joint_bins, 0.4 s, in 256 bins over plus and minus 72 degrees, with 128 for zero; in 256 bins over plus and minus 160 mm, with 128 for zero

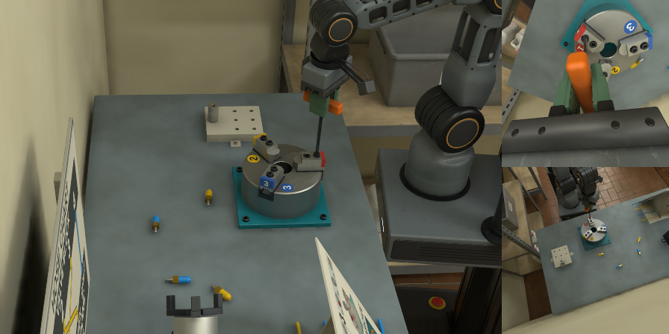R joints -22 -13 115 0 78 -123, 342 113 237, 0 0 -100, 57 82 0, 17. Torso joints 442. Base. Camera 469 1470 1162, 0 -78 -63, -100 -4 5

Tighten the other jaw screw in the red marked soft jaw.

128 128 128 128 128 214 1 128 128 128 128
